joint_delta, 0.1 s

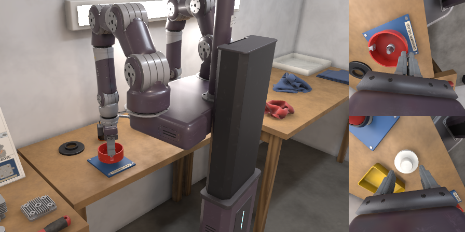R joints 19 27 62 92 -35 0 -34, 309 -273 897, -1 1 -100, -77 64 1, 64. L joints -18 40 44 101 0 -5 69, 317 104 888, -1 1 -100, -78 63 1, 9. Torso joints 859. Base. Camera -506 846 1558, 53 -74 -43, -80 -59 4

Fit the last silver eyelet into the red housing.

R499501499500500500500500 L500514502489498495502491 B500500500
